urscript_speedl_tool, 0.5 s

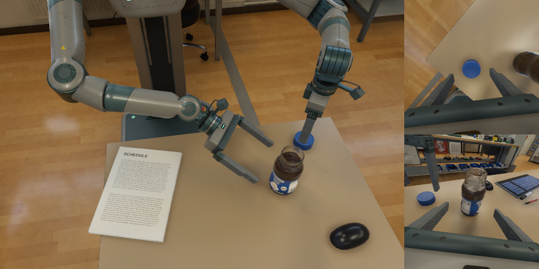R 159 742 504, 80 47 -38, -43 0 -90, 128. L 326 749 633, 0 100 0, -48 0 -88, 100. Camera 830, -1 78 63, 100 2 0

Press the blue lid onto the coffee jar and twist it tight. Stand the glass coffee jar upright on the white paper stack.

speedl(in_tool([0.004, -0.001, 0.089, 0.00, -0.01, 0.00]), a=5) # right
rq_move(0) # right
speedl(in_tool([0.001, -0.001, 0.061, 0.00, 0.00, 0.00]), a=5) # left
rq_move(71) # left
